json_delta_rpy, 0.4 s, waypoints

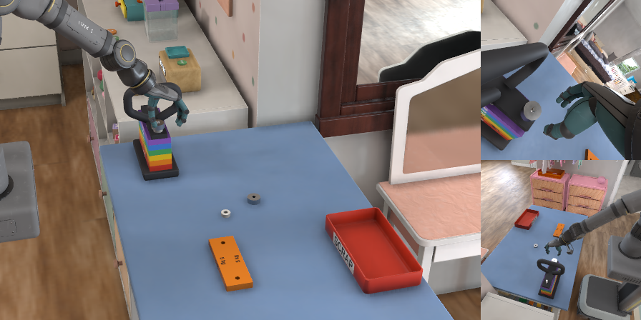R 496 175 165, 0 0 -100, 100 -1 0, 45, tips 13 11 105, 20 68 106, 6 69 105. Base. Camera 202 -1485 1081, 24 82 -52, 96 -27 2

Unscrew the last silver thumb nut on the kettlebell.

{"arm": {"position": {"x": -17.9, "y": 34.2, "z": 11.9}, "rotation": {"roll": -0.1, "pitch": 0.1, "yaw": 0.0}, "grip": 0.57, "thumb": {"thumb_x": 0.1, "thumb_y": -0.1, "thumb_z": 0.0}, "index": {"index_x": 0.0, "index_y": 0.2, "index_z": 0.0}, "middle": {"middle_x": 0.0, "middle_y": 0.1, "middle_z": 0.0}}, "base": {"forward": 0.0, "left": 0.1, "turn_left": 0.0}}
